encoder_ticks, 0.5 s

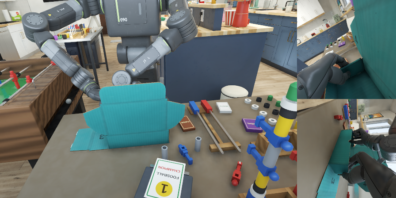R joints 78 30 -123 90 -48 -18 80, 527 -34 51, 71 13 -69, -3 99 15, 0, tips 14 37 124, 24 50 125, 7 52 126, -10 43 56, -22 42 51. L joints 76 7 -115 63 61 -104 167, 512 176 46, 19 25 -95, 15 -96 -22, 3, tips 17 -42 122, 24 -61 125, 5 -60 125, -10 -43 56, -22 -42 51. Torso joints 331. Base. Camera 1056 201 450, -87 -12 -48, -11 99 -5
2932,2389,651,3069,1502,1846,2956,0,14,37,124,24,50,125,7,52,126,-10,43,56,-22,42,51,2911,2124,742,2766,2740,863,3944,3,17,-42,122,24,-61,125,5,-60,125,-10,-43,56,-22,-42,51,331,0,0,2048

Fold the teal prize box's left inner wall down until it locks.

2932,2389,651,3069,1503,1845,2956,15,14,30,124,24,60,125,7,61,125,-10,41,61,-22,42,53,2908,2124,741,2762,2740,867,3946,0,20,-69,108,21,-45,119,5,-45,117,-10,-43,56,-21,-41,51,331,0,0,2048
